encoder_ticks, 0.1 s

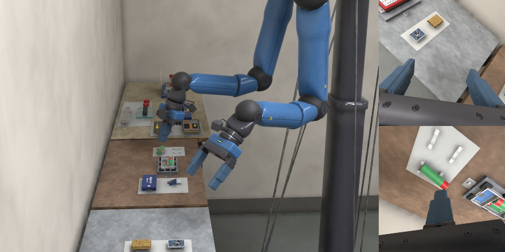R joints -21 8 92 -7 -82 -22, 533 -73 69, 32 -1 -95, -64 73 -22, 0. L joints 42 -12 117 10 -62 172, 419 474 136, 60 33 -72, 56 -83 8, 94. Torso joints 802. Base. Camera 510 1962 751, -4 -95 -30, -100 4 -1
1813,2139,3093,1969,1114,1796,0,2525,1907,3378,2163,1343,4010,94,802,0,0,2048

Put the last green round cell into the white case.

1816,2134,3100,1973,1113,1840,40,2525,1907,3378,2163,1343,4010,94,802,0,0,2048
